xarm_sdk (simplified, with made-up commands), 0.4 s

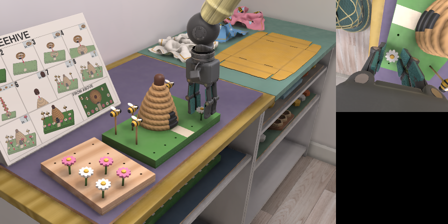R 602 -287 836, -8 1 -100, 95 -29 -8, 40. Camera 350 752 1414, 28 -83 -49, -94 -35 5
arm.set_servo_cartesian([601.7, -287.2, 836.4, -175.5, 0.9, 73.2])
arm.set_gripper_position(303)

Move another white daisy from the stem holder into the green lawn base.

arm.set_servo_cartesian([603.8, -282.6, 870.3, -175.5, 0.9, 73.2])
